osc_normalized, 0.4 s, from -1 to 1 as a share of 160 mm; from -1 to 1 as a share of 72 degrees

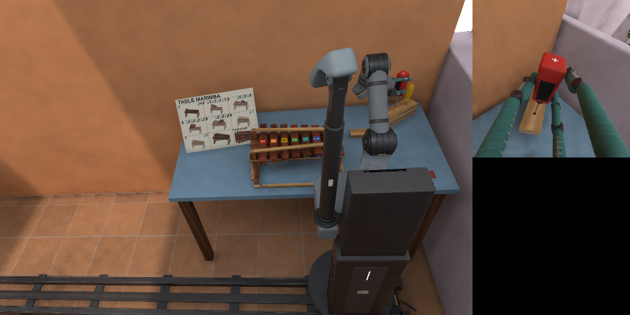R 686 -284 247, 52 -78 -35, -25 -53 81, 59. Base. Camera -740 295 1329, 67 15 -73, 6 -99 -15

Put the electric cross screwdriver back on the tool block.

[0.000, -0.001, -0.028, 0.000, 0.000, 0.000, 0.21, 0.000, 0.000, 0.000]
